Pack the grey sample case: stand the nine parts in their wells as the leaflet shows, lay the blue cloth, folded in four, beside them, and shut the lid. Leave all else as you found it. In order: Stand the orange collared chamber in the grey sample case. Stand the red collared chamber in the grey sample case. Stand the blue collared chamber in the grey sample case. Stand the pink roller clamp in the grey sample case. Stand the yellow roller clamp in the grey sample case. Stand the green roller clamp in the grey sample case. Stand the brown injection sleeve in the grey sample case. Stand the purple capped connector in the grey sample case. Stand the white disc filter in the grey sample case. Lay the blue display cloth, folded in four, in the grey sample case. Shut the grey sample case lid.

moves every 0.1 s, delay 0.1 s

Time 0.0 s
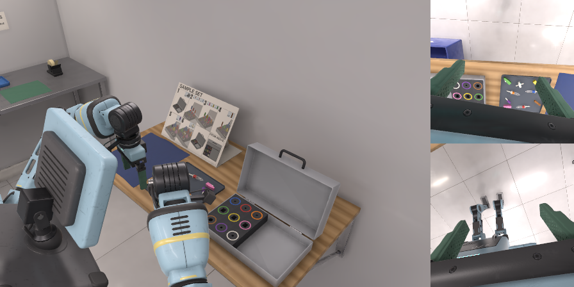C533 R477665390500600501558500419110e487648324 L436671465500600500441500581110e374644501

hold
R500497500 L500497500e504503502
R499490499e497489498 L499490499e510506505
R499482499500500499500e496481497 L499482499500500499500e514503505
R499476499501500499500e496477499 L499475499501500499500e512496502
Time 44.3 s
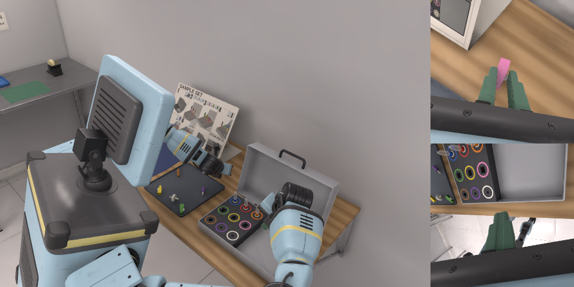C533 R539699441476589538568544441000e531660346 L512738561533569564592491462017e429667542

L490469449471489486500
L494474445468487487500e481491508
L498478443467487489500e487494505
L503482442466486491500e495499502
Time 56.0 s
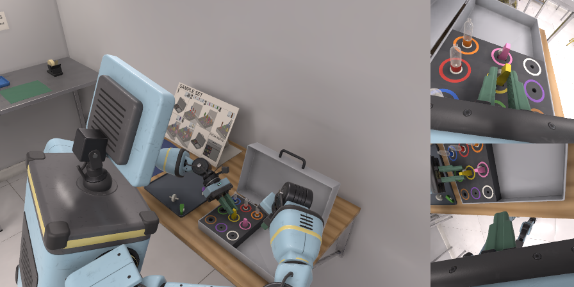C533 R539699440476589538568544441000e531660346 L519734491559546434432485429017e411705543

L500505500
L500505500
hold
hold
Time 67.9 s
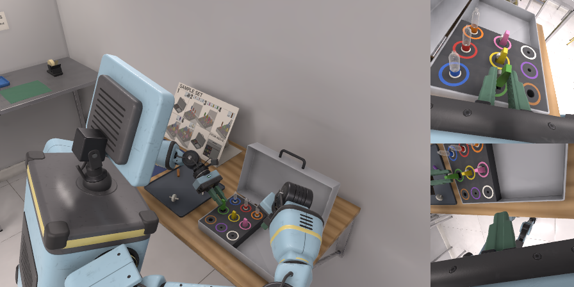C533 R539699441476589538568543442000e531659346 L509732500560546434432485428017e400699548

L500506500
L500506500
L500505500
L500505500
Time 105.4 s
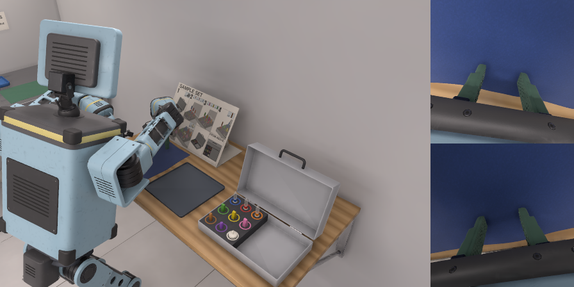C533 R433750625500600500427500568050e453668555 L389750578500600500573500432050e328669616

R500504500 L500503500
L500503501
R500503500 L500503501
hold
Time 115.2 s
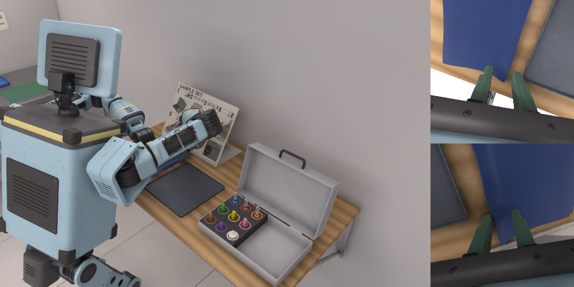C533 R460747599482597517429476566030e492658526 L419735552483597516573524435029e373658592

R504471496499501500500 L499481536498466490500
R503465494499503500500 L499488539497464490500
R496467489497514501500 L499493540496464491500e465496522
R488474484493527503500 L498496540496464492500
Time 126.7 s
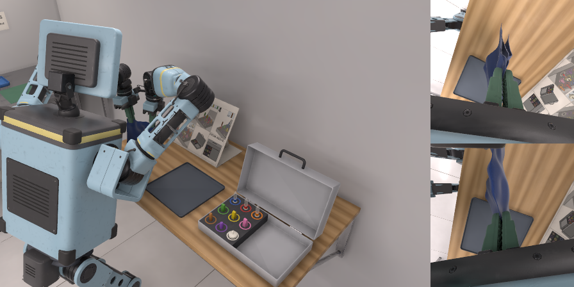C533 R432688573486599502523501597003e484621510 L409688581512599493546500589004e328629605

hold
L500500500
hold
L500500499
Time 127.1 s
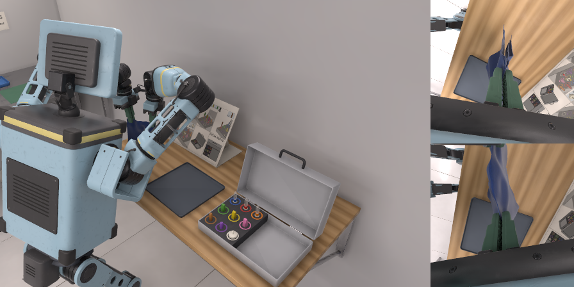C533 R432687573486599503523501597003e484620510 L409688581513599493546500589004e328629605

L500500499
hold
hold
hold
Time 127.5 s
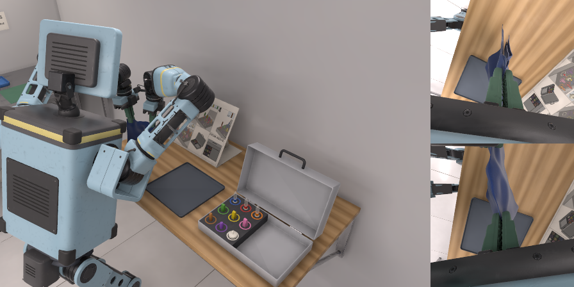C533 R432687573486599503523501597003e484620510 L409688581513599493546500589004e328629605

hold
B500499500
B499497499
B498495498
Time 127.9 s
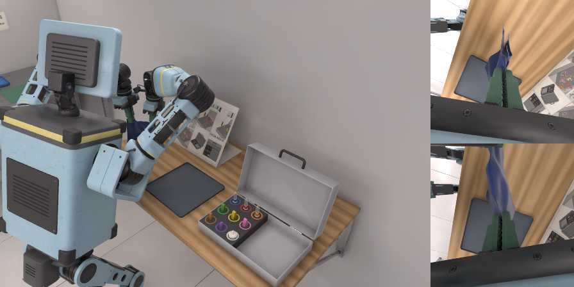C533 R432688573486599503523501597003e484620510 L409688581513599493546500589004e328629605

B497493497
B496490495
B494487494
B493485494
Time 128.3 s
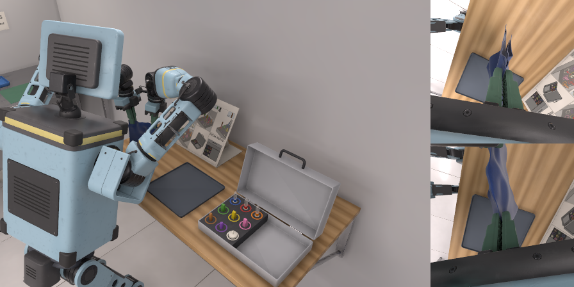C533 R435688570486599503524501597003e486620506 L412688578513599493547500588004e331629603

B493483493
B492481491
B491478490
B490476490
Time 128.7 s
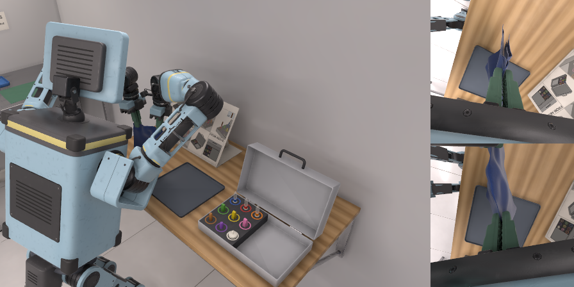C533 R441687563486599503526501597003e492620497 L418688571512599493548500587004e339629597

B489474489
B488473488
B487471487
B486469487
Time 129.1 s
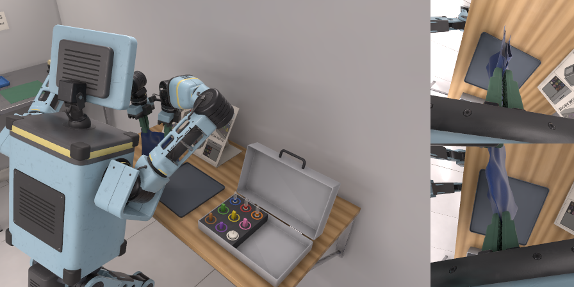C533 R452688549486599504530501596003e499620483 L430688559512599492552500586004e350629588

B486467486
B486466485
B485465485
B484464484
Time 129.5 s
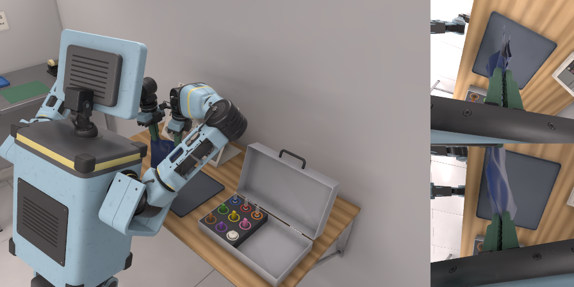C533 R464688533486599504534501594003e509620465 L442688544512599492555500583004e364629577

B484464484
B484463484
B483462483
B483461483
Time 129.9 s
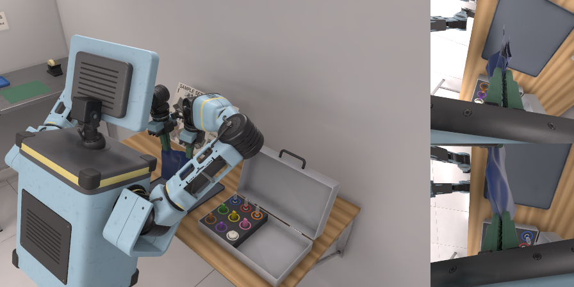C533 R477687514486599505538501592003e518620444 L455688526511599491559500580004e379629563

B483461483
B483461483
B483461483
B483461483
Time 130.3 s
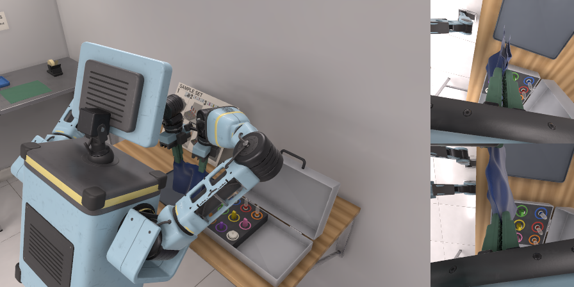C533 R490688494487599506543501590003e527620421 L469688506511599491564500577004e394629547

B484462483
B484463484
B484463484
B484464484
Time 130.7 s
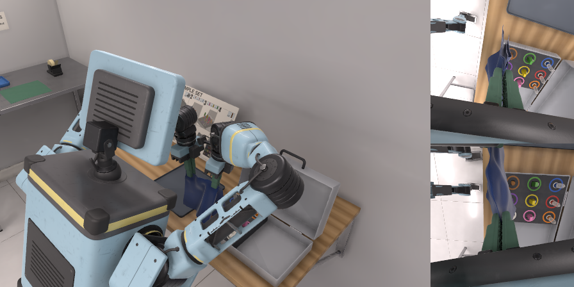C533 R501688473487599506548501588003e534620398 L481688486510599490568500574004e409629531

B485465485
B486466486
B486468486
B486469486
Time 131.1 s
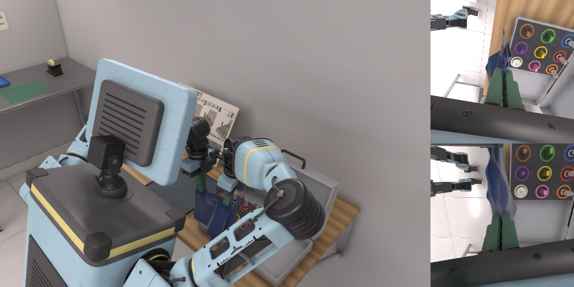C533 R509688455487599507551501586003e540620377 L490688470510599490571500571004e421629515

B487471487
B488473488
B489474489
B490476490
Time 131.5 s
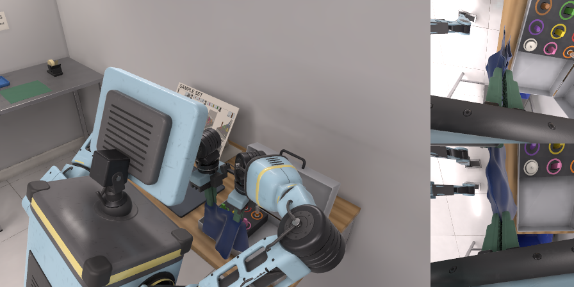C533 R517687436487599508555501583003e544620359 L499688451509599489574500568004e431629502

B491479491
B492481491
R499500501 B493483492
B494485494
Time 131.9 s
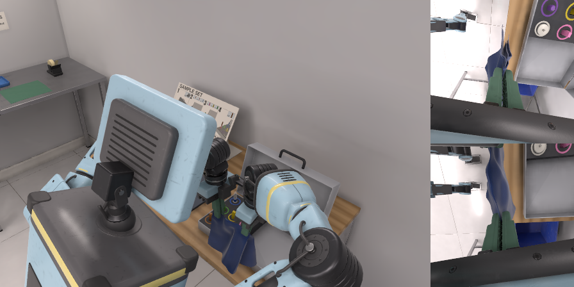C533 R522688423488599508558501582003e547620345 L504688439509599489576500565004e437629492

B495487495
B496490496
B497493497
B498495498
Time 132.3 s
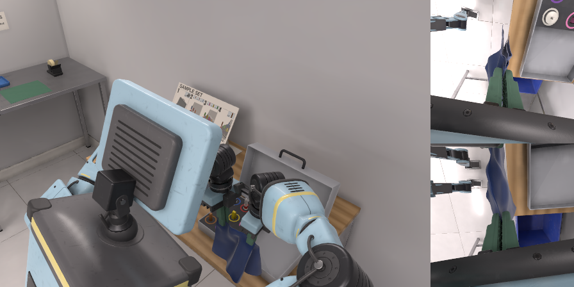C533 R525688416488599508559501581003e548620338 L507688432509599489577500564004e441629486

hold
hold
hold
hold
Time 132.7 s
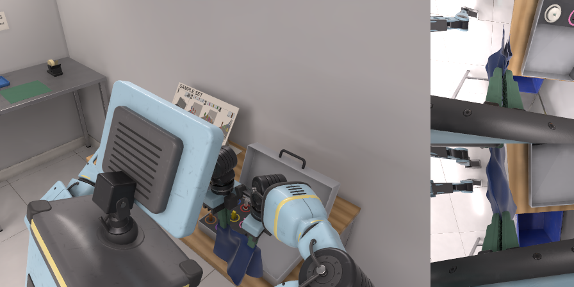C533 R526688414488599508559501581003e549620336 L508688430509599489577500564004e442629485

hold
hold
R502509501 L503509501
R505520503 L505520503
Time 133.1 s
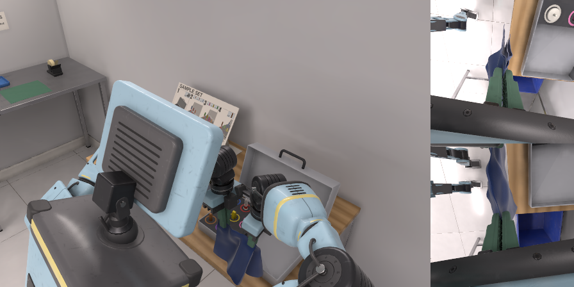C533 R526688414488599508559501581003e549620336 L508688431509599489577500564004e442629485

R508532504 L508531505
R511538506 L512538508
R515539511501500499500 L516538512
R519533517 L520533517
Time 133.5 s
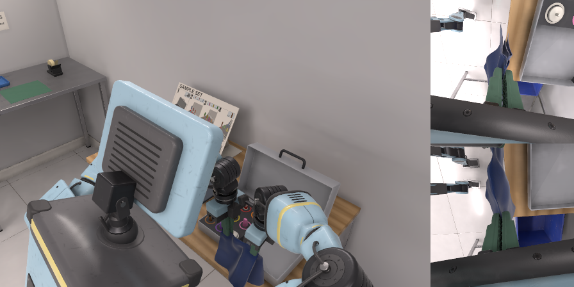C533 R529700416488599508559501581003e552626340 L511700433509599489577501564004e446635486

R523522523 L524522523
R527513528 L527513528501500500500
R529508530 L528508530
R529508530 L528508529
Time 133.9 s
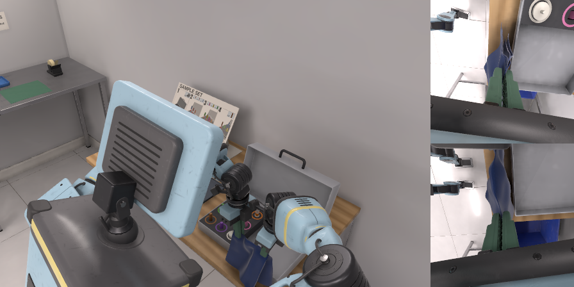C533 R539711426488599508559500581003e554634349 L522711443508599489577500564004e451643486

R527511529 L527510528
R525514528501500499500 L526514527501500499500
R523518525501500498500 L524519524
R521522522502500498500 L521523522501500498500
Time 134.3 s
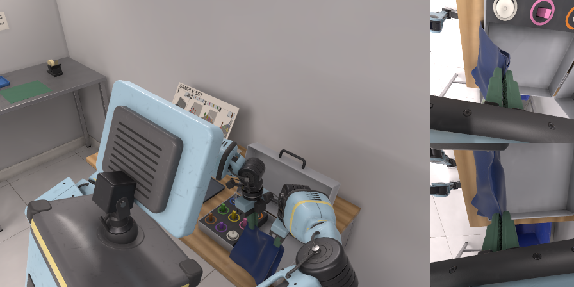C533 R551716439488599508559500581003e554642360 L534716455509599490577500564004e456650485

R520525521502500498500 L520525521502500498500
R520525521502500498500 L519524520502500498500
R517523518502500498500 L517522517502500498500
R515521516502500498500 L515520516502500498500
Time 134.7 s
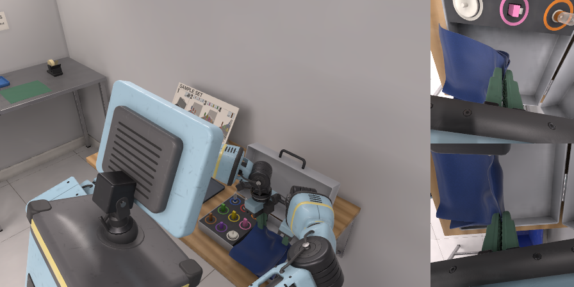C533 R560726448490599510559497581003e552653370 L543726465511599491577497564004e462659482

R514519515502500498500 L514519515502500498500
R513519515502500498500 L514520515502500498500
R514519515502501497500 L514520514502500498500
R514519515502501497500 L514519514502500498500
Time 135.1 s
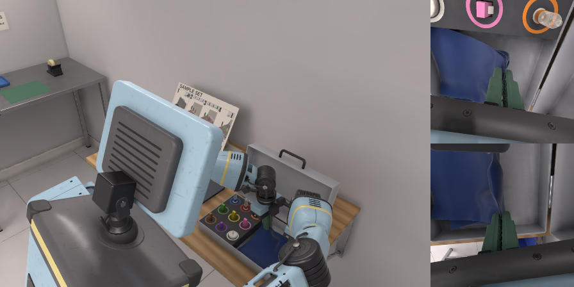C533 R567735455493599513559494581003e549662377 L549735472513599494577494564004e466666478

R512517513502500498500 L513517513502500498500
R510514511502500499500 L511514510502500498500
R506508507 L506508506
R502502503501500499500
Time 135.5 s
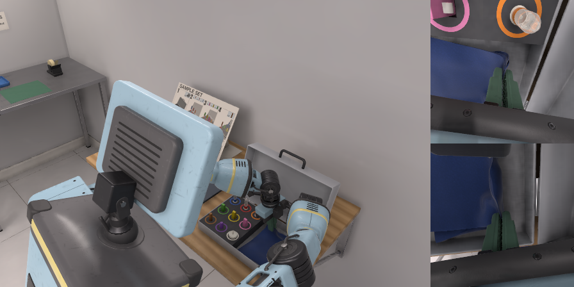C533 R572743461495599515559491580003e544672384 L555743478516599496577490563004e471674472

hold
hold
hold
hold
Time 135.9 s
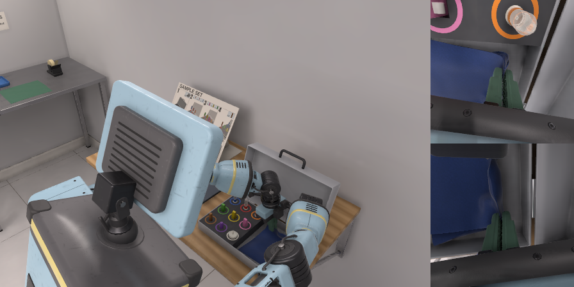C533 R573743462496599516559489580003e544672384 L555743478516599497577490563004e471674472

L501500501
R500500500
L501500500
hold
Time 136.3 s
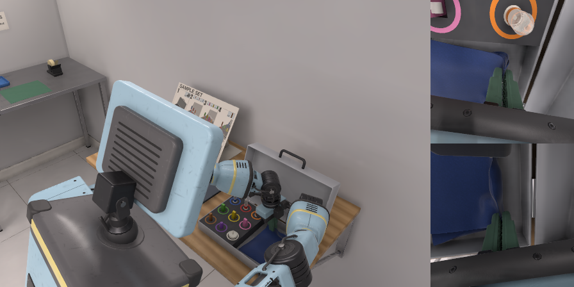C533 R573743462496599516559489580003e544672384 L555743478516599497577489563004e471674472

hold
hold
R500500500500500500521 L500500501500500500520
hold
hold
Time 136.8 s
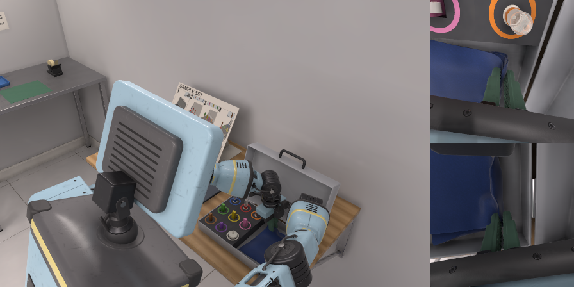C533 R573743461496599516559489580005e544672384 L556743479516599497577490564008e472675471

hold
R500497500 L499494500
R500492499 L499484500
R500485498 L498473501
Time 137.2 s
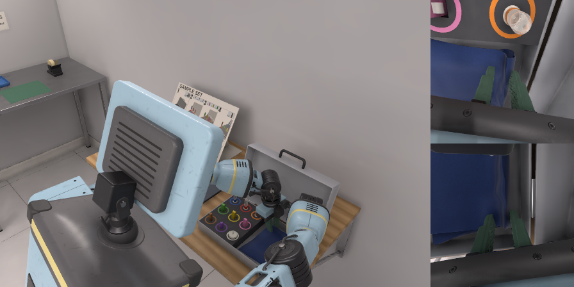C533 R573743462496599516559489580024e544672384 L555743479516599497577490563024e471674472

R500480498 L497465500
R500477498 L497460501501504499500
R501475498 L499459503503510498500
R501474497 L500462507505519497500
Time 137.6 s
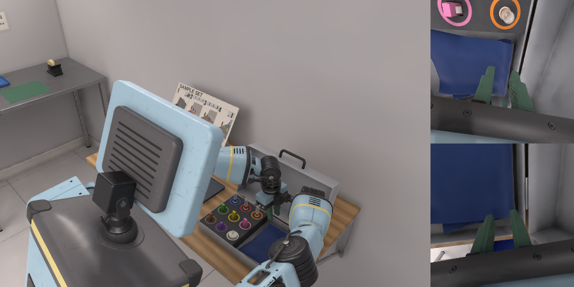C533 R573733461496599516559489580024e545666382 L554726479517598498579488560024e469665475

R500473497 L502466509509529496500
R497473492e505476490 L504470510511535495500
R494473483 L504473512512536495500
R491475475 L504475512513536496500
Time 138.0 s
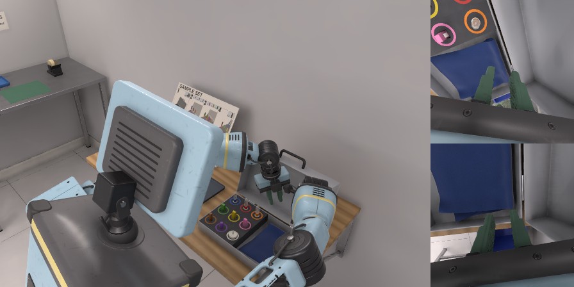C533 R572721458496599516559489580024e547658379 L555711483524597503596476517024e465657477

R488477470 L504477511514536497500
R486480467499499501500 L505478511516536497500
R485482465499498501500 L505478512516535497500
R485483465499496500500 L504478512516535498500e494489503
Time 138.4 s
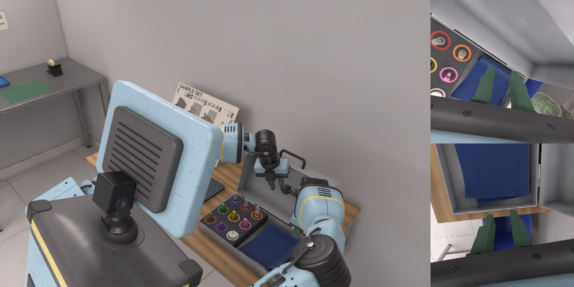C533 R566712444496599516558489581024e553644364 L557701488532594510587474458024e463653479

R485483465499495500500 L504478512517534499500e495487501
R485484465500494501500 L505479512519534500500e495491501
R485485465500493501500 L505479512519534500500e495493502
R485485465499493500500 L505480512520533501500
